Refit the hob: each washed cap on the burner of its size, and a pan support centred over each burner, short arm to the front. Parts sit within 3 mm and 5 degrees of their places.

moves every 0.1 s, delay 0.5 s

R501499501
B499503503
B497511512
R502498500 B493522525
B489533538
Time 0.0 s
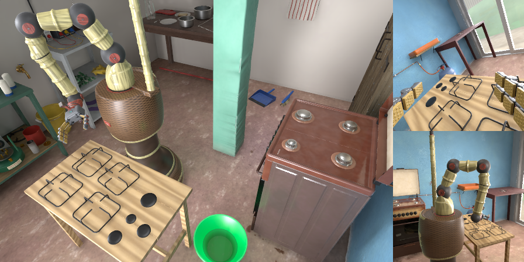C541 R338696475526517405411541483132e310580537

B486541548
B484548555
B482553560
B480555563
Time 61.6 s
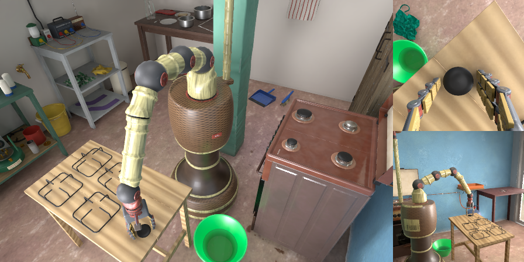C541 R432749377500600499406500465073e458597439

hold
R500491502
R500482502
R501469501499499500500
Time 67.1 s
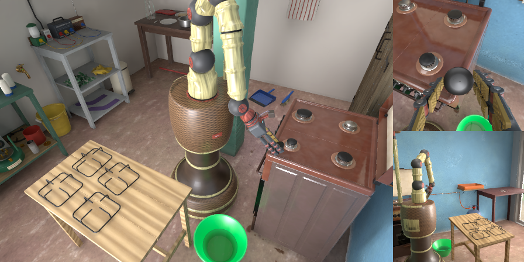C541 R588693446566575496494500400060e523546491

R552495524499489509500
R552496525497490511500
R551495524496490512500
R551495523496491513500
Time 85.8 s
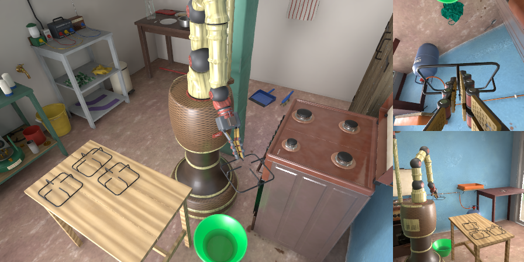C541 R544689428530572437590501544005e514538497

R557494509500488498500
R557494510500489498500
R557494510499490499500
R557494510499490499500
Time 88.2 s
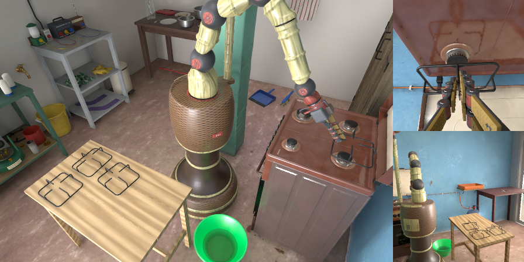C541 R650686446559572464551501586005e558549502

R498497501
R497496501
hold
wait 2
R498508500
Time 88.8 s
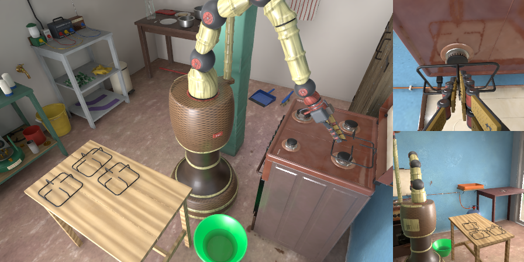C541 R650686445559572464551500586005e558549502

R498519500
R498530500500501499500
R498532500
R497529501
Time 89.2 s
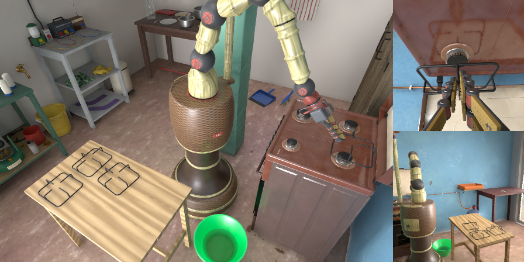C541 R650686446559572464551500586005e557549502

R498521501
R498514501
R498508501
R499502501
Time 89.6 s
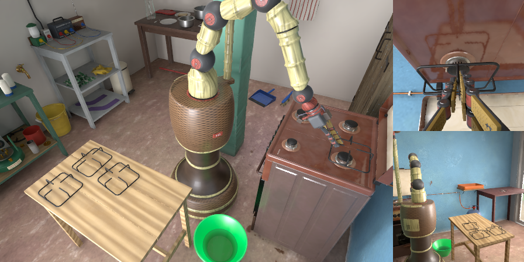C541 R650695445559572464552500585005e561553499

hold
hold
R499498500
hold
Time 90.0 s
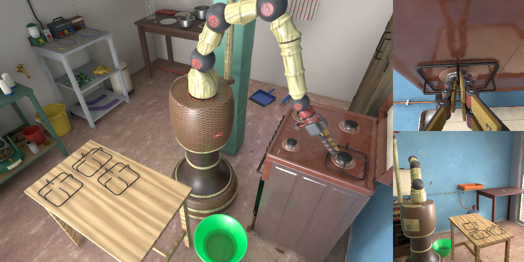C541 R649705445559572464552500585005e566561496

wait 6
R499498501500500500518
hold
hold
hold
hold
hold
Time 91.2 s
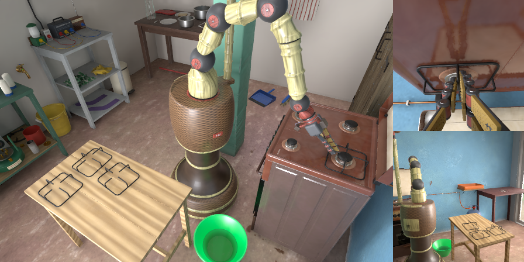C541 R650705445560572464552499585005e567561496

hold
hold
R498496500
R496490502
R493483504500501500500
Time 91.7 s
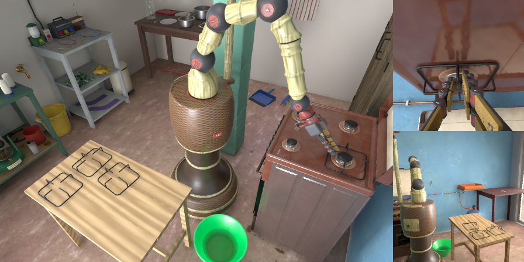C541 R650705445559572464552500585024e567561496

R491476505
R490473505500502500500
R491476504
R493484503500502500500
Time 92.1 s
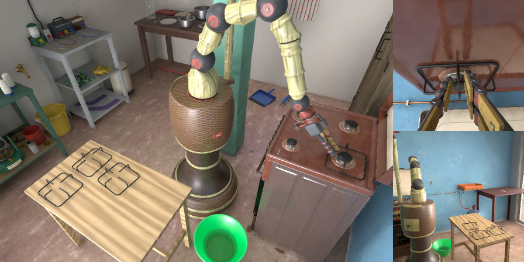C541 R649704445559572464552500585024e567561496

R496492501
hold
hold
hold
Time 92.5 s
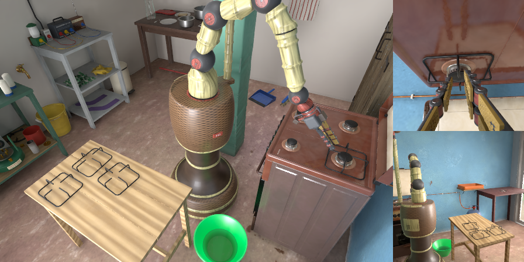C541 R646695447559572463554499584024e561554500

R487491500500502500500
R475485499500506500500
R460487495500510500500
R450496491500513500500
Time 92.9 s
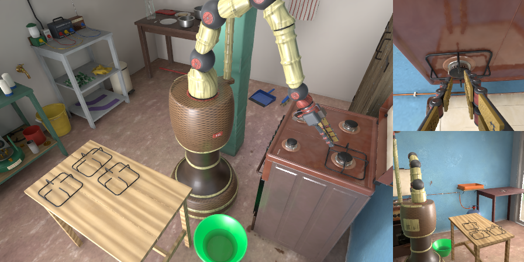C541 R645692448558572462555500584024e559551502

R444502488500516500500
R442503487500518500500
R441503488500519500500
R440503488499520501500
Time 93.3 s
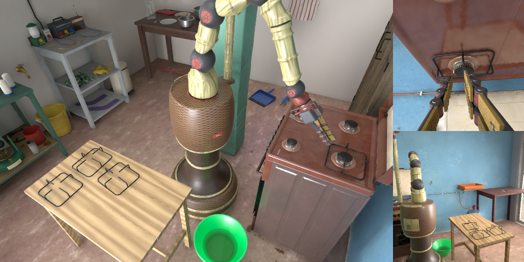C541 R636689447555572458561499579024e554547504

R440503488499521501500
R442502488500521501500
R443503488500521501500
R444502488500521500500
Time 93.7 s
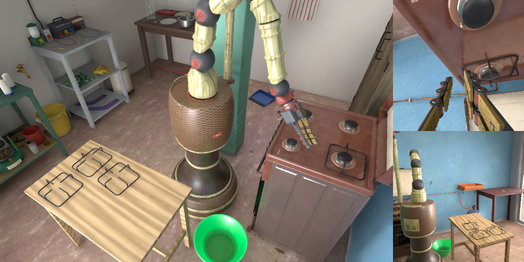C541 R616690443546572448576499565024e548545504

R445502488500521500500
R446502489499522501500
R447502490500522501500
R448502490500521501500
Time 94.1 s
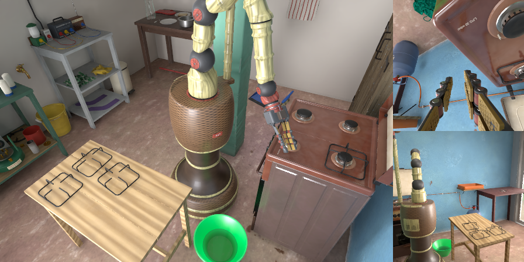C541 R591691438529572437591499541024e544543504

R448503489500521500500
R448505490499521500500
R450506490499521501500
R451508491500521501500
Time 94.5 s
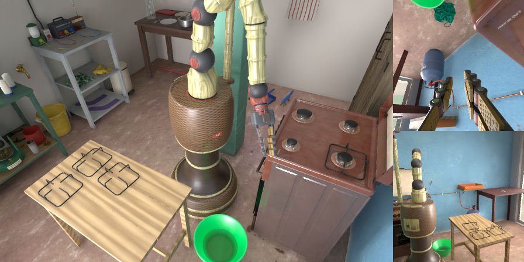C541 R566693433506573431600499508024e540542500

R452508491500521500500
R451509492500521500500
R451509494500521501500
R451509494500521501500
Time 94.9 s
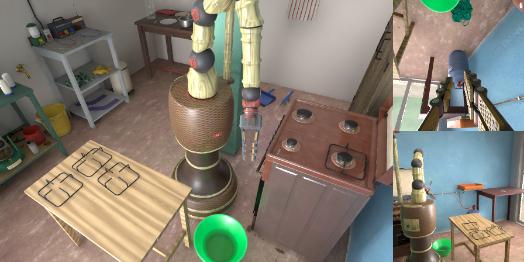C541 R547695429489573432599498483024e538543497

R452508495500521500500
R452508495500521500500
R452508497499521501500
R452509499499521501500
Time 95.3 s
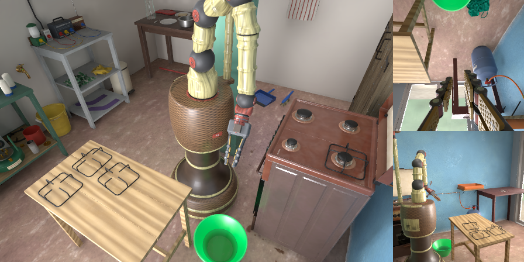C541 R527699426470573439589499455024e535546489

R452509501500521500500
R451509502500520500500
R451509502500520500500
R452509503500521500500
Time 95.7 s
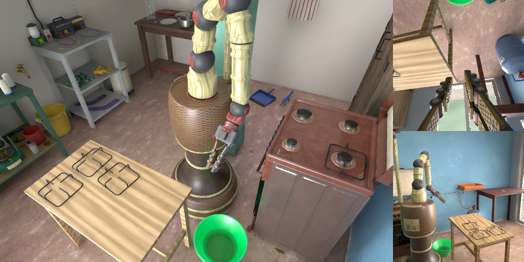C541 R508703424453573451572499431024e531549480

R452509504500521500500
R452509506500520501500
R452509506500520501500
R452509506500521501500
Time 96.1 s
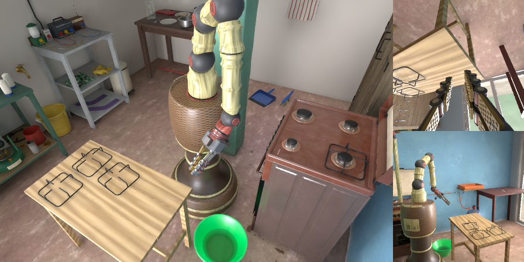C541 R488707425441573466549499413024e523553470

R451509506499521500500
R450509506499520500500
R449509507500520501500
R449509506500520501500
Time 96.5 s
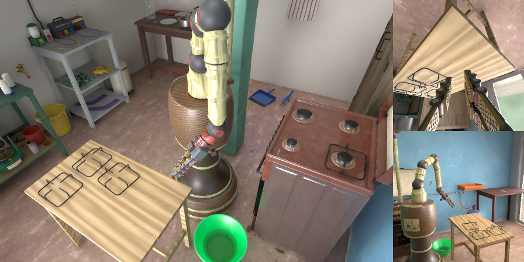C541 R468711427434574485521500402024e512558462

R449510506500520500500
R448509507500520500500
R446509508500520501500
R446510507499519501500
